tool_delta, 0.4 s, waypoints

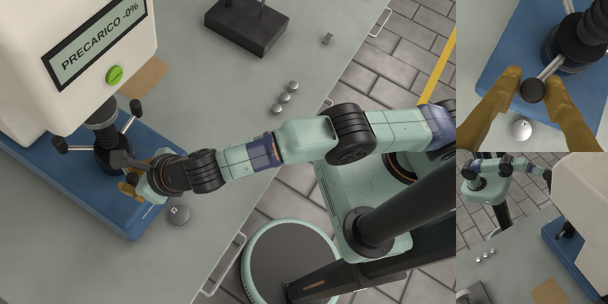R -116 647 258, -58 78 24, 37 0 93, 24. Camera 1712, 9 89 45, 99 -10 0

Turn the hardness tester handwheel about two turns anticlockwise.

R487558490509478486497
